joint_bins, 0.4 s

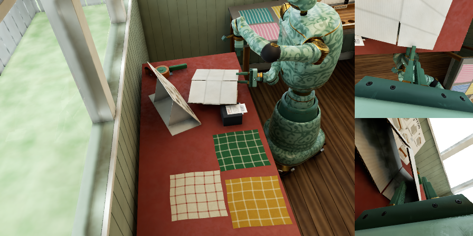R joints 13 -3 -64 97 -58 -90 33, 444 23 90, 98 -18 -1, -5 -32 95, 42. L joints 121 26 -94 101 145 -99 94, 448 47 291, -3 -18 -98, -17 -97 18, 6. Torso joints 293. Base. Camera 744 1640 1353, 6 -72 -70, -99 3 -11

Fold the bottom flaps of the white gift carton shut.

141 128 138 120 136 139 124 96 128 128 128 128 128 128 128 18 128 128 128 128
